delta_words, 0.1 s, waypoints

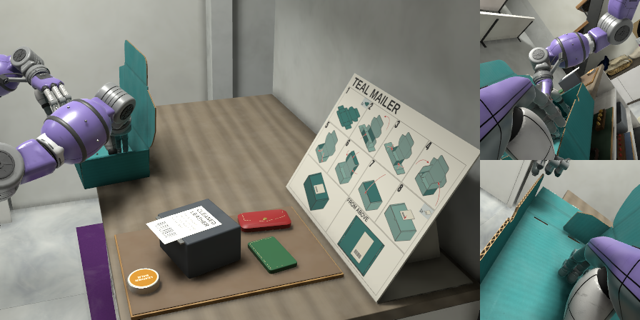R -307 616 1247, 1 100 2, -23 -2 97, 80, tips 15 -1 124, 21 94 125, 4 94 125, -13 95 122. L -483 555 1383, 35 84 -41, -54 54 64, 43, tips 14 -18 125, 21 -76 126, 4 -75 125, -12 -76 121. Base. Camera 633, 0 44 90, 100 0 0

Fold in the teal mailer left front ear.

R down 9 near 2 tipnear 1 tipleft 1 close 2t498503500i500500500m498504501r500500500 L right 23 down 1 away 7 tipaway 0 open 1t500500499i500500500m500500500r500501500 B500500500
